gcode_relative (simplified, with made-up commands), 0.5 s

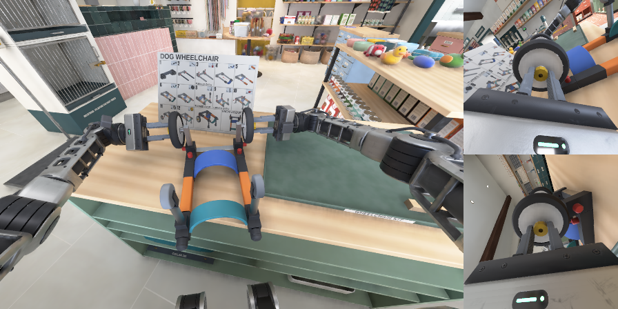R 564 -143 112, 0 100 1, -18 1 -98, 27. L 567 143 111, 0 -100 1, -72 0 -70, 26. Base. Head -7 43. Camera 122 -10 406, 72 -9 -69, -12 -99 0

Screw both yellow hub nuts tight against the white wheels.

T1 G91 G1 X-0.4 Y0.5 Z-0.8 A0.2 B19.4 C-0.3 S17.0
T2 G91 G1 X-0.1 Y-0.3 Z-0.4 A0.1 B-19.3 C0.1 S17.1
